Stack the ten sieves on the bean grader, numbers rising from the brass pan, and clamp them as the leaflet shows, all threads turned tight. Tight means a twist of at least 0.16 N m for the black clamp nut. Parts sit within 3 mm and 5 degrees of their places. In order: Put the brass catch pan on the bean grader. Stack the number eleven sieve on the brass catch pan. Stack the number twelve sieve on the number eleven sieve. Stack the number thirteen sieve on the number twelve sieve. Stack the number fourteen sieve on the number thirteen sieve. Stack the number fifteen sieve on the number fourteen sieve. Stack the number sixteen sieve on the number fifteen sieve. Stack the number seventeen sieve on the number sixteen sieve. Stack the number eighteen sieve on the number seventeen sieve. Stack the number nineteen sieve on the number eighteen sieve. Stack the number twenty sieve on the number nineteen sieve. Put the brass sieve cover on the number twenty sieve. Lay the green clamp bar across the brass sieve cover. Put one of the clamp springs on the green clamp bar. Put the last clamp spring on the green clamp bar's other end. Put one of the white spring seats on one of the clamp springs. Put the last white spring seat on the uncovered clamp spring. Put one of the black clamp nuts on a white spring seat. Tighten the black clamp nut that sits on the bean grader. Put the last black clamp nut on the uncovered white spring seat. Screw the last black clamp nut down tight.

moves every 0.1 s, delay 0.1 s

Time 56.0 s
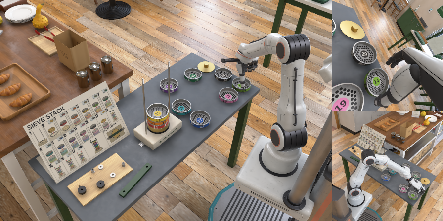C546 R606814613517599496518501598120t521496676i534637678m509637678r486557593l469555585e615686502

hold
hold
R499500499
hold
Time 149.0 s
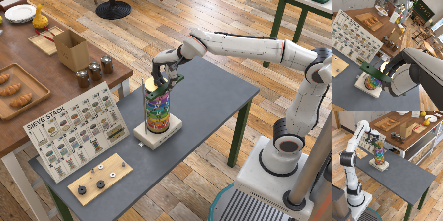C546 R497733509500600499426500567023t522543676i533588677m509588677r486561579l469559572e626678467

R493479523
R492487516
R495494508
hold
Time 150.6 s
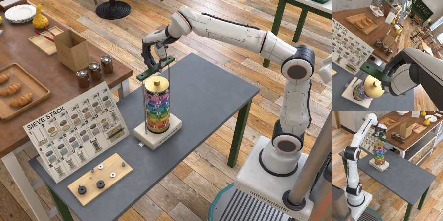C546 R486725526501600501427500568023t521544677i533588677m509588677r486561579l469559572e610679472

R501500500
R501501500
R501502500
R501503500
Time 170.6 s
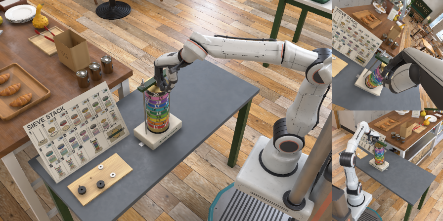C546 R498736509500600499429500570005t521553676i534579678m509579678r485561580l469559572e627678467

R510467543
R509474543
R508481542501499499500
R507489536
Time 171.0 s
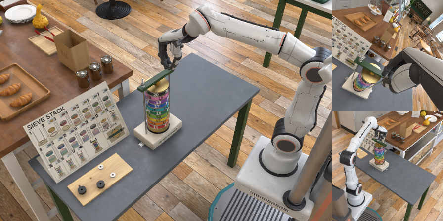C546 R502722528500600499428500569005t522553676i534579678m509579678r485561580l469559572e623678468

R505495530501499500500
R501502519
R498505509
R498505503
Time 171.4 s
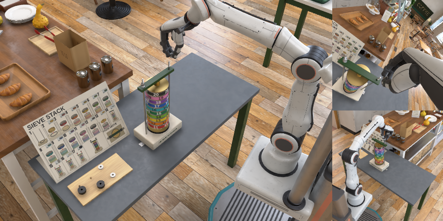C546 R504720541500600499427501568005t522553676i534579678m509579678r485561580l469559572e618678470

hold
hold
hold
R499500498501500502500
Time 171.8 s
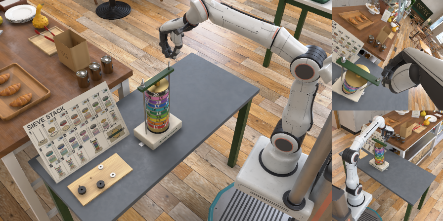C546 R503721542500600500427500568005t522553676i534579678m509579678r485561580l469559572e618678471

R498501497502500503500
R498502496502500503500
R498502497502500502500
R499503498
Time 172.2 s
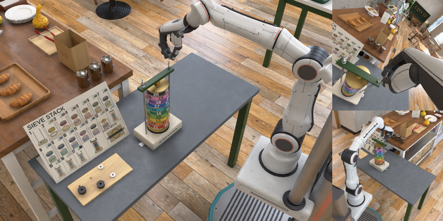C546 R502722541497600502427497568005t522553676i534579678m509579678r485561580l469559572e620678470

R500504499
R501505500
R501505500
R501505500
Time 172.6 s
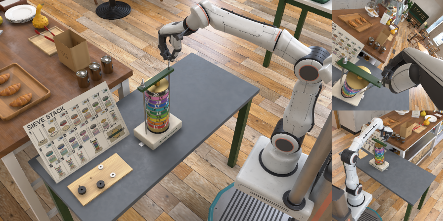C546 R501723540496600503427495568005t522553676i534579678m509579678r485561580l469559572e621678469

R501504500
R501504500
R501504500
hold
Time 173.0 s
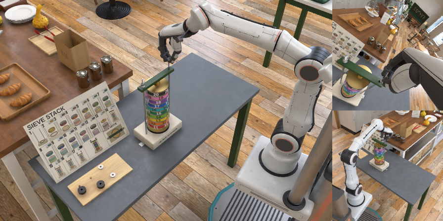C546 R501726540496600503427495568005t522553676i534579678m509579678r485561580l469559572e621678469

hold
hold
R501505500
R501510500
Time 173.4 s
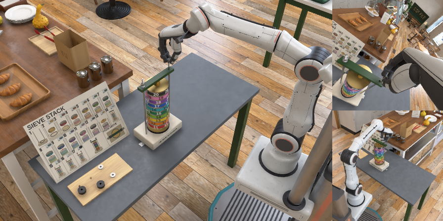C546 R501727540496600503427495568005t522553676i534579678m509579678r485561580l469559572e621678469

R501514500
R501514500
R501513500
R501510500
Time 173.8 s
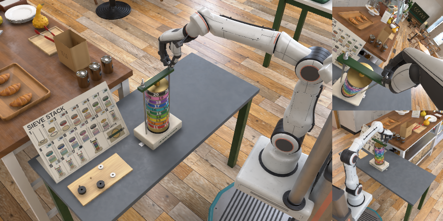C546 R501732540497600503427495568005t522553676i534579678m509579678r485561580l469559572e621678469

R501508500
R501503500t501506499i499496499
Rt500502500i500499500m500499500
R501500500500499500500t500499500i500501500m500501500
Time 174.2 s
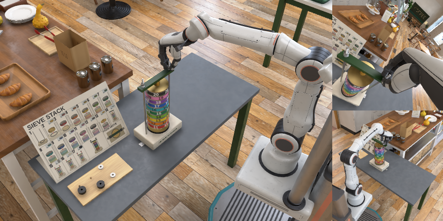C546 R501736540496600503427495568005t522553676i534579678m509579678r485561580l469559572e622678468

R501499500i500502500m500502500
R501498500500501500500t500498499m500502499
R501492500t500498500i500502500m500502500
R501485500t500494500i500507500m500507500r500499502l500499502
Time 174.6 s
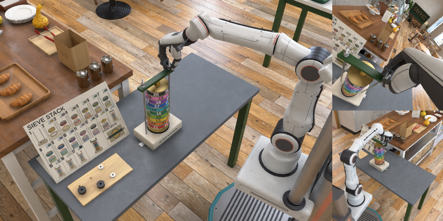C546 R501736541496600503427495568009t521551676i534581678m509581678r485561580l469559572e622678468

R501477500t500495500r500498506l500500504
R501473500t500497500i500505500m500504500r500498505l500498505
R501475500498500498500r500498509l502497508
R500482500496499497500
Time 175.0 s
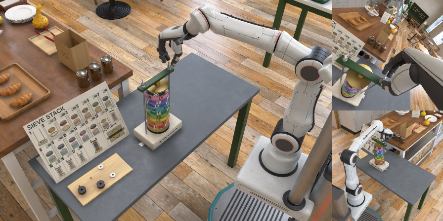C546 R501727541496600503427495568021t521546676i534587678m509588678r485559584l468559576e621678469

R500491501497499497500r500499506l501500504
Ri499500500r500500503l500500503
Rr500500503
hold
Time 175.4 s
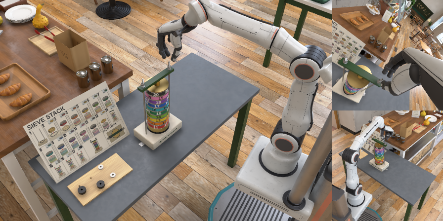C546 R501722541500600500426500568020t521546676i534588678m509587678r486557591l469556582e617678471

hold
Rt500493502i500509502m499495497
Rt499475504i497529504m498480479
Rt500457503i496543502m498474454
Rt500452498i492545497m500483441
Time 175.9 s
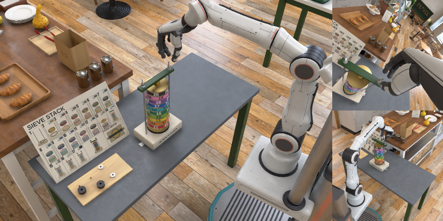C546 R501722541500600500426500568030t521538678i533599681m508579672r486557594l469556584e617678471

Rt501464496i493532495m501496454l501500501
Rt500479495i492518495m502501475
Rm501500490
hold
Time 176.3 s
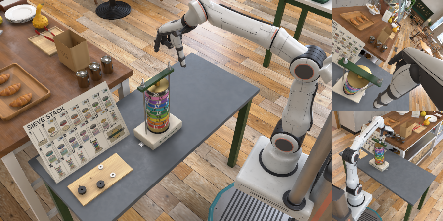C546 R501722541500600500426500568095t521488676i524646677m508563610r486557594l470556585e617678471

Ri500501500
hold
hold
hold
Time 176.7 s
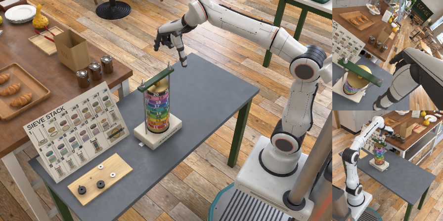C546 R501722541500600500426500568099t521485675i522649676m509562606r486557594l470556585e617678471

hold
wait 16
R495501494t501509502i500497501
R487503488t501514502i500492502
R479505481t500517501i499489501
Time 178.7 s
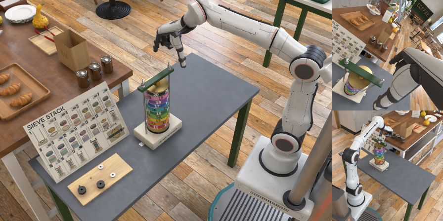C546 R500723539500600500426500568094t521489676i522647677m509562606r486557594l470556585e617678471

R474506476t500512500i500489501
R472507473t500510500i500489500
R471507471t500512500i500488500
R471508470t500514500i500489500
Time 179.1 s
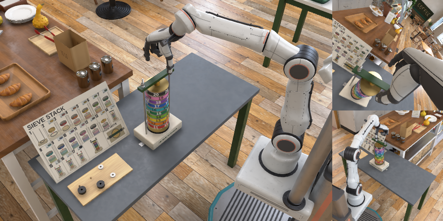C546 R488726528500600500426500568070t522506677i522632678m509562606r486557594l470556585e612679472

R471508470t500512500i500489500
R471508470499501501500t500509497i500488500
R472509470t500508491i500488496
R473511470t500509484i500488488
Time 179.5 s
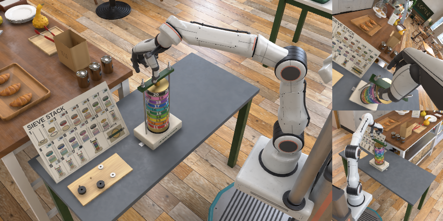C546 R475729515500600500427500569047t522521675i521616678m509562606r486557594l470556585e604680473

R474512470i501488480
R475515471500501501500t500503492i502490483
R476518471500502501500t502506492i502490490
R479523473500502500500t502510494i501497497
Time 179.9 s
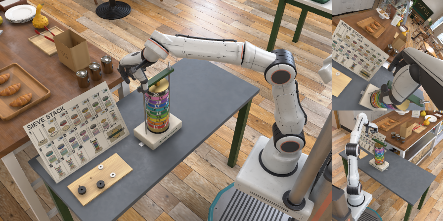C546 R463736502500600500428500569031t522529660i523600657m509562606r486557594l470556585e595683471

R482526476500502500500t501504495i501496499
R485530478500502501500i500498500
R488533480500503501500t500499500
R490536482499503501500t500502500
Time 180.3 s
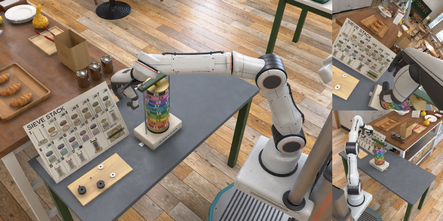C546 R455748491501600501430500572023t523535654i524595656m509562606r486557594l470556585e587686469

R491536484499503501500
R491537484500504501500t501504499i501497499m500500498r500500498l500500498
R491538484500504500500t500501500i500499500m500500499r501500500l500499500
R491538484500503500500t500502499i500497499m500500499r500500499l500500499
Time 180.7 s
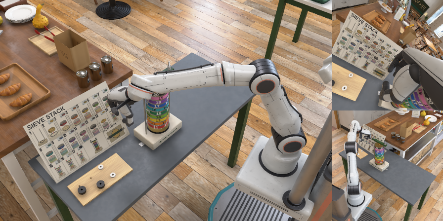C546 R451765483500600500435500576019t524538654i524594656m509562605r486557593l470556584e581689466

R491536484500503501500t500501501i499501501m500500501r500500501l500500501
R491536483500503501500
R490537482500503501500
R491537482500503500500l501500500
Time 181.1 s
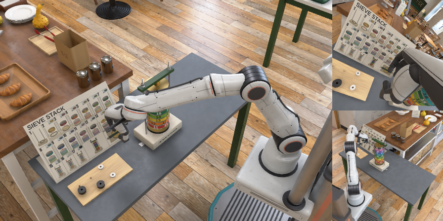C546 R446782476500600500438500579018t524539655i524594657m509562605r486557594l469556585e573694463

R492536482500504500500
R492536482500504501500
R492536481500503501500
R492536481500503501500
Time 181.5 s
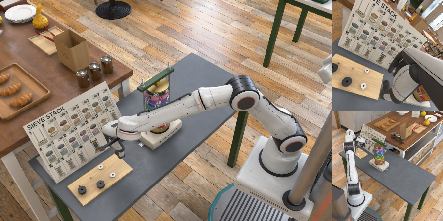C546 R442798467500600500443500582018t524539655i524595657m509562605r486557594l470556585e564701459

R493536481
R495535483500502501500
R496533487500502500500
R497526491
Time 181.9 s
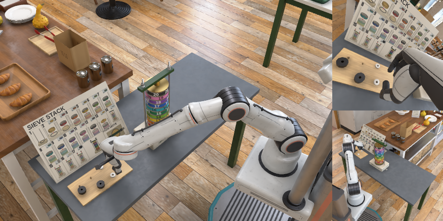C546 R439814460500600501446500584018t524539655i524595657m509562605r486557594l470556585e556710455

R499518496499501501500
R501509499
hold
hold
